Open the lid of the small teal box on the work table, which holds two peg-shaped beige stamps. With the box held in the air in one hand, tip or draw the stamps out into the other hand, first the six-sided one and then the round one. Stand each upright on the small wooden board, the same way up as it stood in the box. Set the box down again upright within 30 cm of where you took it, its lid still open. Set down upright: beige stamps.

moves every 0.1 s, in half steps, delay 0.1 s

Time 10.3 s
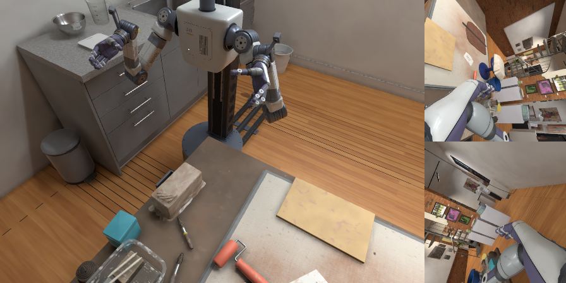C547 R399618475534495406409525466096t515488623i521606624m504606625r487607622l472604602e395691559 L527615417422489438447460575096t515512623i521394624m504394625r487393622l472396602e575689476

hold
B502500503
B507500512
B514500525
B521500537
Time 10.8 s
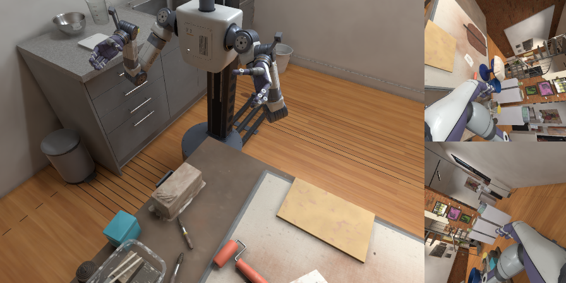C547 R400618473535495406410525465096t515488623i521606624m504606625r487607622l472604602e395691556 L528615417423489437446460574096t515512623i521394624m504394625r487393622l472396602e575689476

B528499547
B533497556
B538496564
B541494569
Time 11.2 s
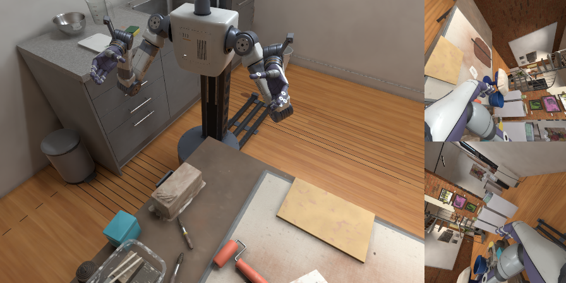C547 R410618446550495413417525451096t515488623i521606624m504606625r487607622l472604602e391691532 L545615412434489426434460564096t515512623i521394624m504394625r487393622l472396602e581689478

B544491574
B544488576
B543485577
B541484574
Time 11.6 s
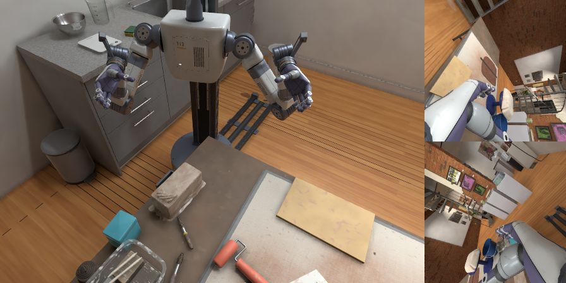C547 R427618413568495427430525433096t515488623i521606624m504606625r487607622l472604602e390691493 L567615411453489413422460548096t515512623i521394624m504394625r487393622l472396602e587689483

B538483569
B533482563
B527483555
B521486545
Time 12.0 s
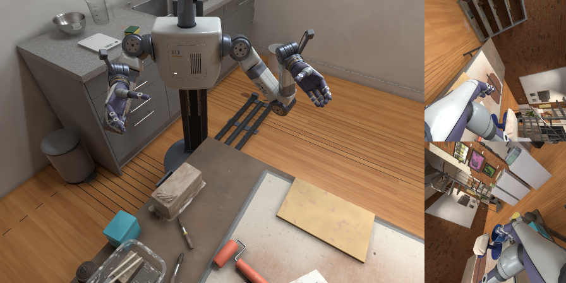C547 R443618391580495441443525421096t515488623i521606624m504606625r487607622l472604602e393691459 L581615415470489405414460532096t515512623i521394624m504394625r487393622l472396602e587689491

B516489535
B511492524
B505496511
hold
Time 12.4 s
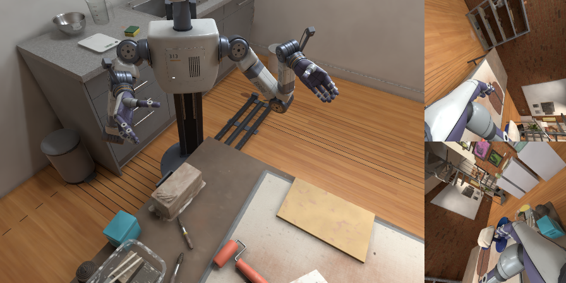C547 R454618380587495450453525415096t515488623i521606624m504606625r487607622l472604602e396691442 L588615420481489402411460522096t515512623i521394624m504394625r487393622l472396602e586689496

hold
hold
hold
hold
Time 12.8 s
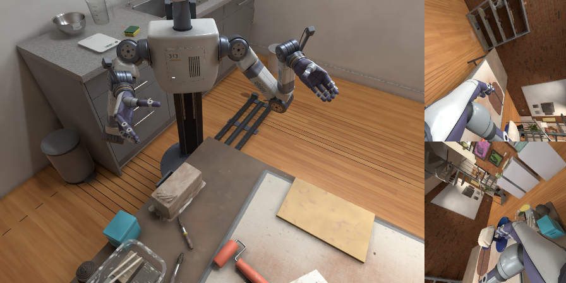C547 R454618381587495450453525415096t515488623i521606624m504606625r487607622l472604602e396691442 L588615420481489403411460522096t515512623i521394624m504394625r487393622l472396602e586689496

hold
hold
hold
hold
R497512497504506505500
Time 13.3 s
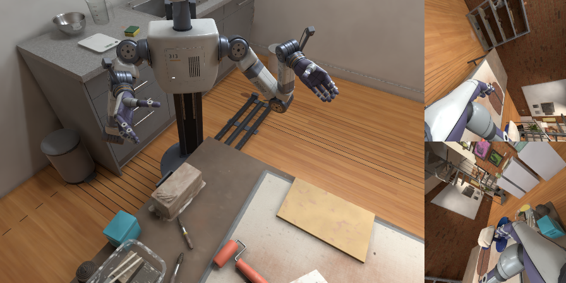C547 R454618381587495450453525415096t515488623i521606624m504606625r487607622l472604602e396691442 L588615420481489402411460522096t515512623i521394624m504394625r487393622l472396602e586689496

R495528491510512509500
R492552482519524517500
R489574474528534524500
R487588469534540531500e508484480
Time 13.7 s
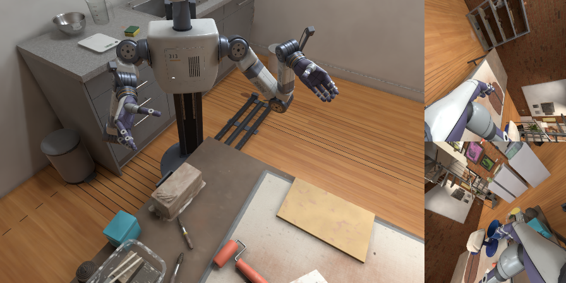C547 R453625379582505443444527422096t515488623i521606624m504606625r487607622l472604602e397691442 L588615420481489402411460522096t515512623i521394624m504394625r487393622l472396602e586689496

R486594465537544534500e510480475
R486596465538546536500e519482476
R487598464537546534500e528484477
R490586465532540531500e559506492
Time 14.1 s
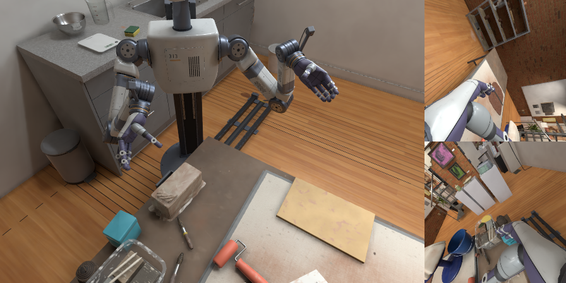C547 R449645371556538426417528451096t515488623i521606624m504606625r487607622l472604602e399688438 L588615420481489402411460522096t515512623i521394624m504394625r487393622l472396602e586689496

R489578468529536528500e605532516
R491578469530536526500e623538531
R491582469531536527500e609522528
R492578471528534526500e582506518
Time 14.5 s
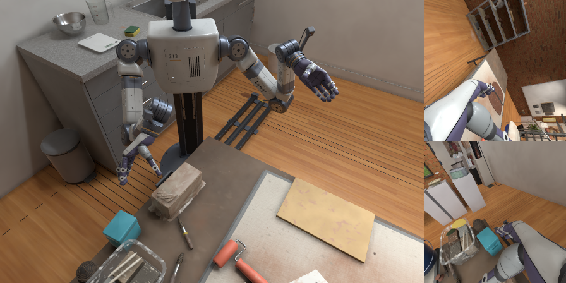C547 R445666363521566428402515485096t515488623i521606624m504606625r487607622l472604602e417692439 L588615420481489402411460522096t515512623i521394624m504394625r487393622l472396602e586689496

R492560477520526521500e554498509
R495536485513516512500e530496502
R498514494
hold
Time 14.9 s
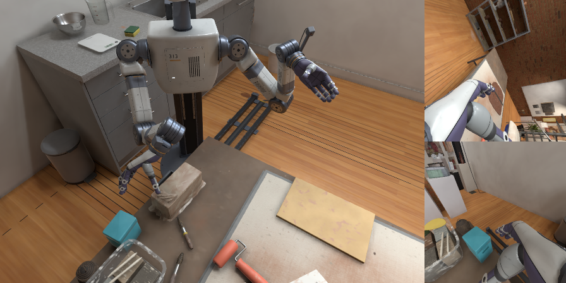C547 R443677359500577436400503502096t515488623i521606624m504606625r487607622l472604602e430692442 L588615420481489402411460522096t515512623i521394624m504394625r487393622l472396602e586689496

hold
R500500500500500500500
Rt500503501i500497501m500496500r500497500l500498501
R496508495500504500500t500505501i500495501m500495500r500495500l500497502
R492518490500512500500m500495500r500495500
R485534482500522500500t500504501i500497500m500499500r500495500l500498501e504494494
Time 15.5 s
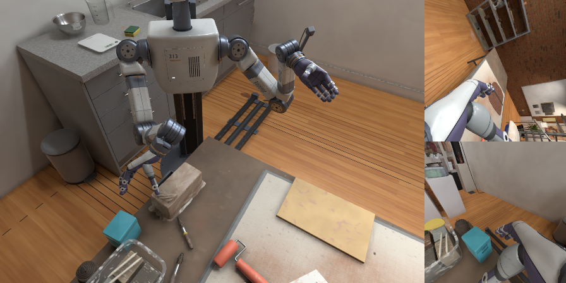C547 R442677359500577436400503504096t515491624i521602625m504603625r488604622l472603603e430692442 L588615420481489402411460522096t515512623i521394624m504394625r487393622l472396602e586689496

R480546473500530500500t500508502i500496501m500498500r500497500l500497502e505488490
R474556469500536500500t500502500i500498500m500498500l500499500e507484483
R474558469500538500500t500505501i500497501l500499501e510478480
R477554470500532500500t500512501i500494501m500497500e502478476
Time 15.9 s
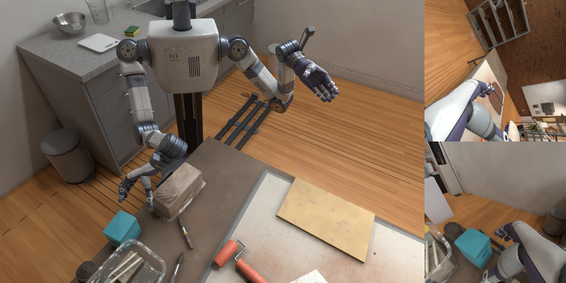C547 R438686354487577437403503524086t515498625i521598626m504600625r488599622l472599605e431690440 L588615420481489402411460522096t515512623i521394624m504394625r487393622l472396602e586689496

R479548471500522500500t500499500i500500499m500499500e494478477
R481544471500512500500t500503500i500498500m500498500e486480477
R486540471t500492498i500504499m500501500e483482481
R488538470e481484481
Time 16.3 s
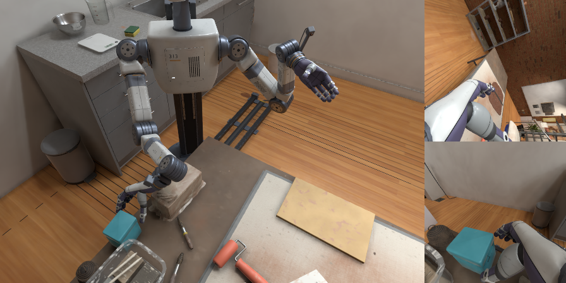C547 R433697348476577440409502540080t515501626i521595626m504598625r488599622l472599605e431686435 L588615420481489402411460522096t515512623i521394624m504394625r487393622l472396602e586689496

R488536472500500500500t500494499m500501500e488486485
R490528478
R495520485t500504500i500497500m500496500r500497500
R497510492t500512500i500488500m500488500r500488500l501493503
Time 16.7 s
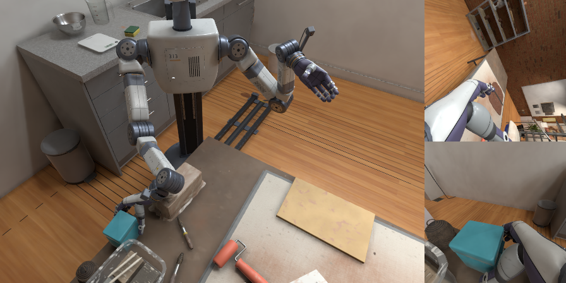C547 R430705342475576441409502541088t515495624i521598625m504599625r488599622l472599605e428683432 L588615420481489402411460522096t515512623i521394624m504394625r487393622l472396602e586689496

Rt500508500i500488500m500488500r500488500
R500500500t500495500i500489500m500488500r500488500l500492503
Ri500501500m500488500r500488500l500489502
Rt500502500i500499500m500495500r500495500
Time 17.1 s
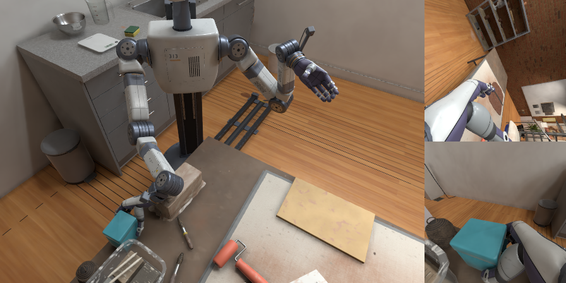C547 R430706341475576440409502541068t515502625i521585625m504586625r488586622l473592608e429682432 L588615420481489402411460522096t515512623i521394624m504394625r487393622l472396602e586689496

Rt501527499i500490499m500499499r500498500
Rt502545494i500480497m500495498r500496499
Rt503545490i499477496m500489497r500493499
R500494500t503541491m500487497r500491499
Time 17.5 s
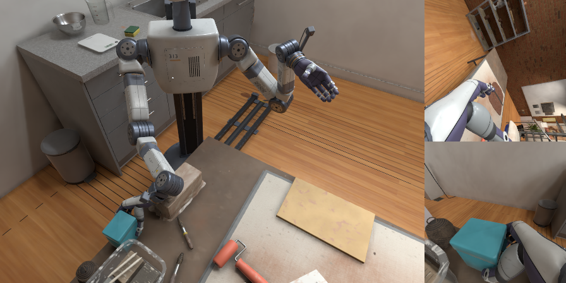C547 R430706341475577441409502541061t515507625i521583625m504583625r487583622l473583609e429682432 L588615420481489402411460522096t515512623i521394624m504394625r487393622l472396602e586689496

R500486500t503544489i499472495m500483497l500496500
R500468500t502544489r501491499 L495500498501502497500
R503452501500498500500i500473495 L487502494502506495500
R503436503500492500500m501485497 L471506485504514486500
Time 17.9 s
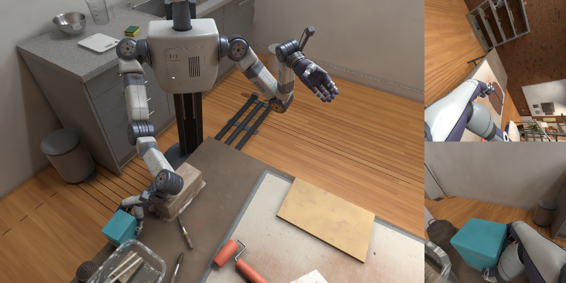C547 R430704341475577441409502541060t516508625i520582625m503582625r487581622l473580609e428682431 L588615420481489403411460522096t515512623i521394624m504394625r487393622l472396602e586689496

R505428507500486500500 L452510477505524477500
R510420511498476501500 L425514467510536467500
R518418515500468500500e468504499 L407516458511544460500
R528426524500458500500e463510504 L396518451514548455500
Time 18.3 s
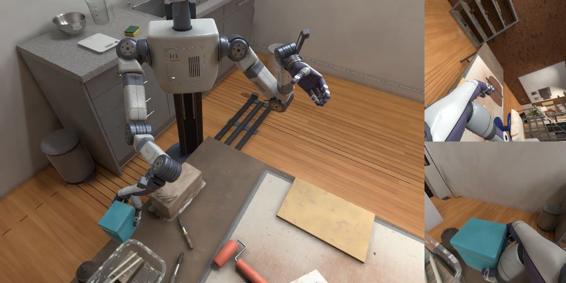C547 R432688343482577438405502531060t516507625i520582625m504582625r487581622l473579609e426681430 L577617415464498407411473535096t515512623i521394624m504394625r487393622l472396602e587688498

R539440533500448500500e464520513 L396518450514550455500
R549460542500442500500e465528521 L398516451514548455500
R554470545500440500500e466528525 L403516451513546457500
R558476545500438500500t501545489e468526524 L400514450513546457500
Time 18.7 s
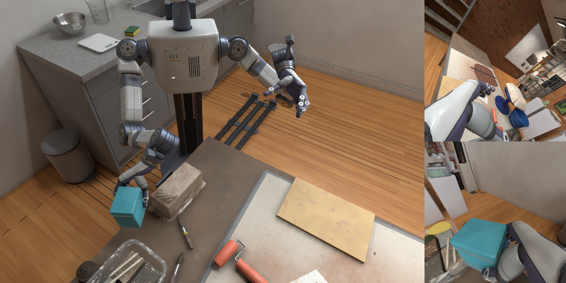C547 R440676349504577436400502496060t516507625i520582625m504582625r487581622l473579609e418685432 L555622405437522425423495563096t515512623i521394624m504394625r487393622l472396602e594679495

R561476548499434498500e469522521 L393516448514548455500
R564476550499432498500e471520519 L390516445513550453500
R563474548500432500500e463508511 L388516446513550453500
R563476546500432500500e453494499 L386516447513550453500
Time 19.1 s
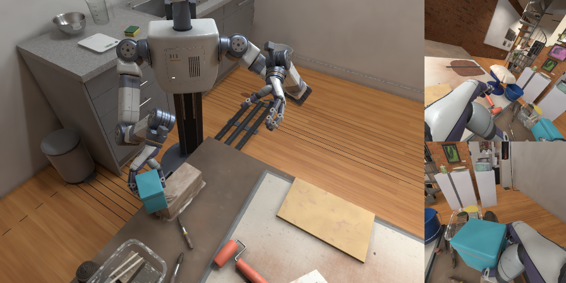C547 R454671359533577445413503452060t515507625i520582625m504582625r487581622l473579609e412689437 L532627396428550452449509586096t515512623i521394624m504394625r487393622l472396602e597666479

R563474546500432500500e458490496 L383516445513550453500
R563474546501432497500e473494497 L383516443513550453500
R564474543501432497500 L383516445513550453500
R555478536499442498500 L392514453511544458500
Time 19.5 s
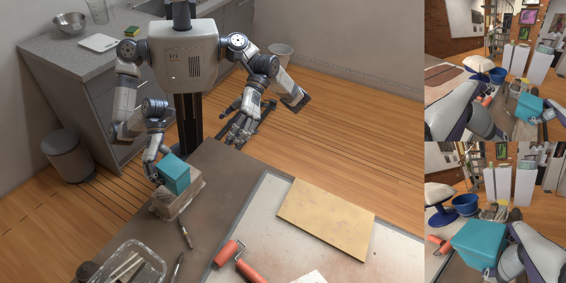C547 R467666369552577463441502419060t515507625i520582625m504582625r487581622l473579609e405688436 L512631387435573480482511598096t515512623i521394624m504394625r487393622l472396602e585656454

R544482529499454498500 L403514458510540463500
R527488518501470497500 L427510468507530472500
R516492509502484499500 L448506478505520479500
R508496504500494500500t500545489 L475504490502510489500
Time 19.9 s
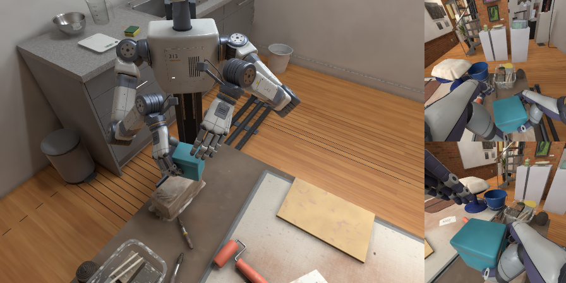C547 R478662377563577487477502403060t515507625i520582625m504582625r487581622l473579609e404687435 L490635378459591506518502598096t515512623i521394624m504394625r487393622l472396602e567645437

hold
L500500500
hold
hold
